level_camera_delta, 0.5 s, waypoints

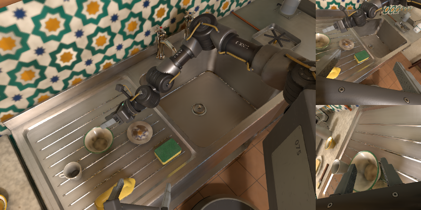R -204 857 493, -81 56 -18, 14 49 86, 50. L -34 621 174, 20 46 86, 98 -16 -14, 110. Camera 1851, 0 83 56, 100 0 0

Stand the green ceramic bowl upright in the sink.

R469558491506500497500 L500500500
